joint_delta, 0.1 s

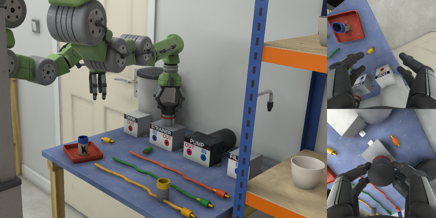R joints -18 53 21 18 143 112 -158, 664 -3 166, 0 0 -100, 77 -64 0, 43, tips 18 -29 146, 18 30 146, -18 29 146, -18 -28 146. L joints 7 -11 72 57 106 164 -21, 499 250 200, 0 0 -100, 50 86 0, 80, tips 19 48 147, 18 -48 147, -18 -48 146, -18 48 146. Torso joints 830. Base. Camera -541 -1066 667, 71 64 -30, 68 -73 4

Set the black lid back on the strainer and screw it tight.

R500502494501503494503485t499520494i504471490m504470489r504528490 L500501499500500500500501t500500500i500500500m500500501r500501501 B500500500
